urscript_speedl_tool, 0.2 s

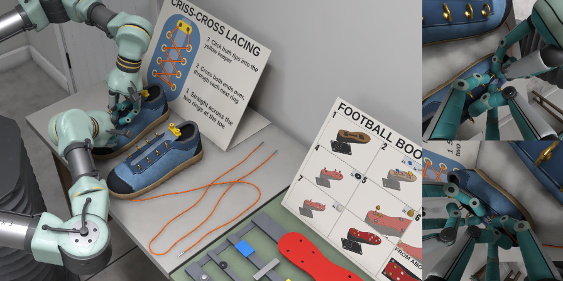R -259 916 989, 19 66 73, -60 66 -45, 9, tips 0 24 111, 6 3 144, -5 4 144. L -246 896 1007, -27 94 -20, -57 -33 -75, 21, tips 0 -28 101, 12 -7 147, -12 -7 147. Base. Camera 1000, 0 70 72, 100 0 0

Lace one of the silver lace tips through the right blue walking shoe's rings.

speedl(in_tool([0.000, 0.000, 0.000, 0.00, 0.00, 0.00]), a=5) # right
rq_move(230) # right
set_thumb([0.000, 0.000, 0.000]) # right
set_index([0.000, 0.000, 0.000]) # right
set_middle([0.000, 0.000, 0.000]) # right
speedl(in_tool([-0.002, -0.002, 0.029, 0.00, 0.00, 0.00]), a=5) # left
rq_move(218) # left
set_thumb([0.000, 0.000, 0.005]) # left
set_index([0.000, 0.000, 0.000]) # left
set_middle([0.000, 0.000, 0.000]) # left
set_base([0.000, 0.000, 0.00])
